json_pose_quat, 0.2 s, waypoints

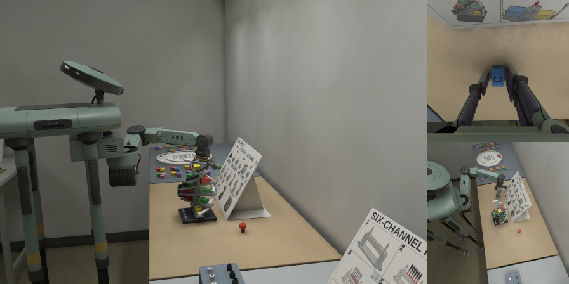R 582 118 877, -20 5 -98, -26 -97 0, 35. Base. Camera 42 -1591 1478, 34 92 -20, 93 -35 -2
{"arm": {"position": [0.582, 0.118, 0.877], "rotation": [0.014, -0.986, 0.129, 0.103], "gripper": 0.035}, "base": [0.000, 0.000, 0.000]}

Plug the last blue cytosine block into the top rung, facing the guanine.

{"arm": {"gripper": 0.000}}
